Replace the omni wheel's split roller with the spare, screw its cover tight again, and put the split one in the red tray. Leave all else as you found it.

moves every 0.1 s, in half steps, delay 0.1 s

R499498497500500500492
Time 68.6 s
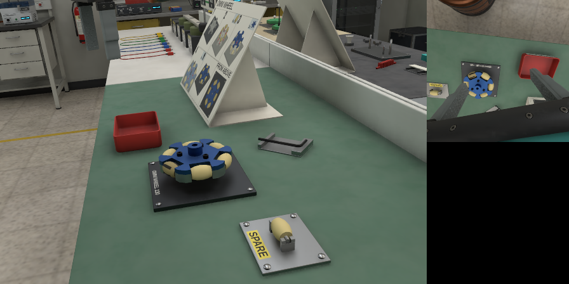C523 R455529414500600500448500586110

R513504501500490500500
R536516506500474500480
R570534513500450500500
R601548518500430500483
R623558523500414500500
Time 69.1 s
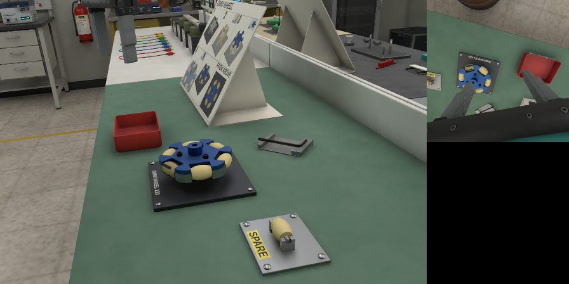C523 R463532415500600500433500574078

R636564524501406499484
R641568525502400499500
R643568525502400499484
R645568525500398500500
R644568528500398498497
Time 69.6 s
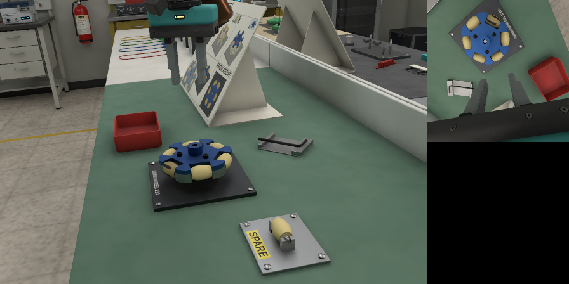C523 R493547421500600500401500511037

R643568527500398498500
R642568526500400498500
R638566525500404500500
R628562524500410500500
R607552519501424498500
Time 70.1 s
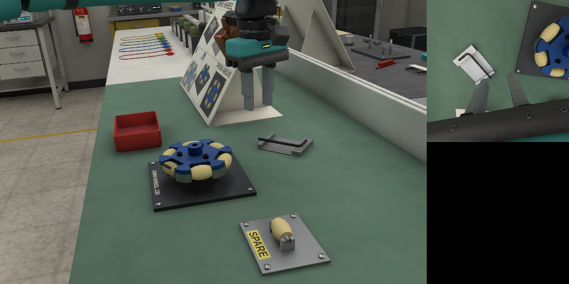C523 R524562428500600500420500440034

R583540514501440498500
R553522508501460499500
R528510504
hold
hold
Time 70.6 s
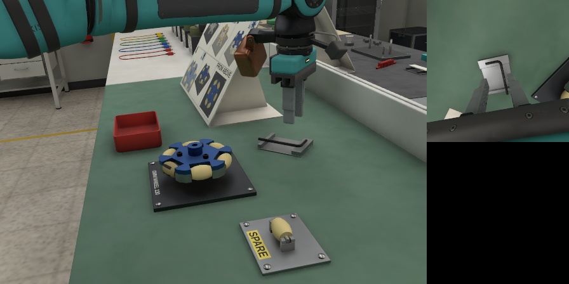C523 R539569430500600500447500415034

R497498499
hold
hold
hold
R496494498
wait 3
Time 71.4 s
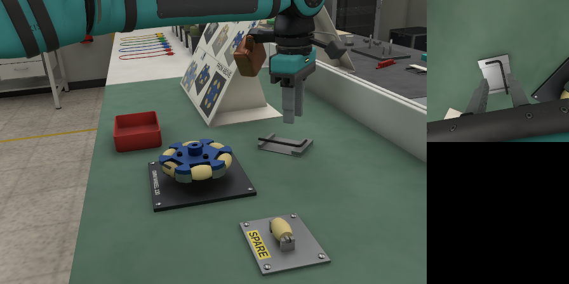C523 R538569430500600500446500416034

R499500498500500500486
R493516493
R488534489500502500482
R488550489
R493556493
R497554495500502500500
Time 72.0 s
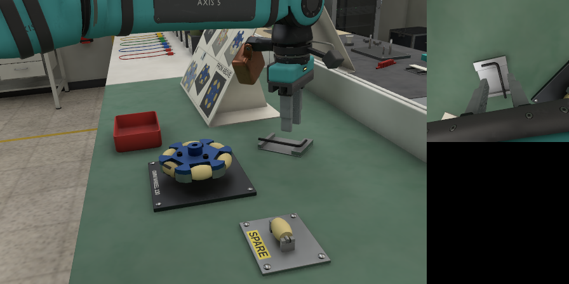C523 R537573429500600500446500416034

R498544497
R497530499
R497520499
hold
R499504498
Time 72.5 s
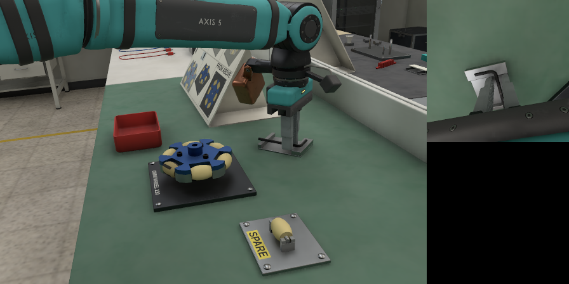C523 R537584429500600500445500416016

hold
hold
hold
R499496498500500500484
hold
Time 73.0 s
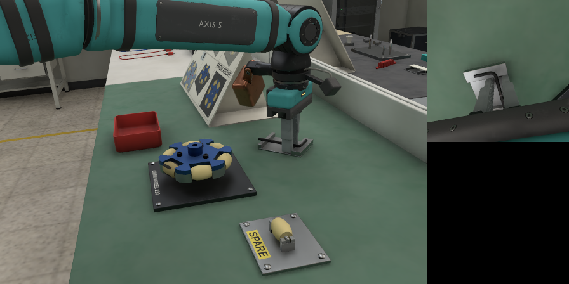C523 R537584429500600500445500416013

hold
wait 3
R497480499
R497462499
R493436497500506500500
R487420494500520500500
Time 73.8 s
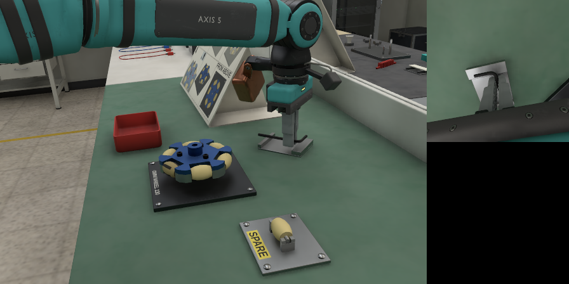C523 R537581429500600500445500416005

R476414490500558500500
R462416485500596500500
R448430479500622500500
R436446473500632500500
R428464470500632500500
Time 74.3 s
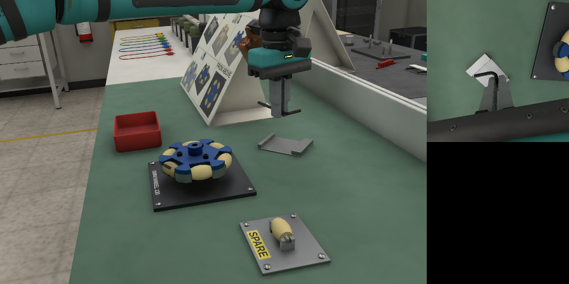C523 R530564426500600500408500461005

R424476468501630502500
R420488472505622515500
R421492476511614527500
R425494481522608537500
R428494485531606540500
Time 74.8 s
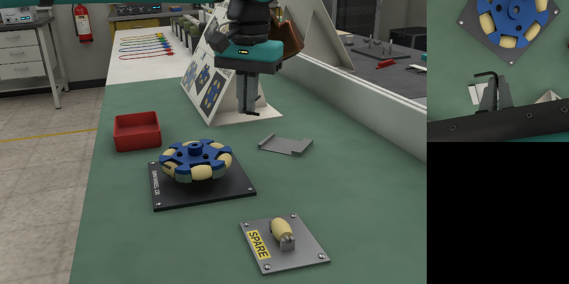C523 R513561420492599506415490551005

R431492486541604537500
R433492488547604529500
R441490490549600521500
R450490488546592514500
R467492492534564507500
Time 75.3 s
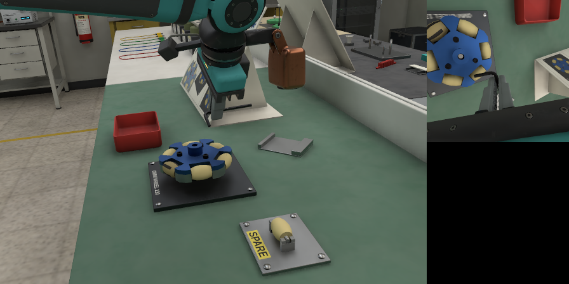C523 R499560418489588547479452585005

hold
hold
R498500500500502500500
hold
hold
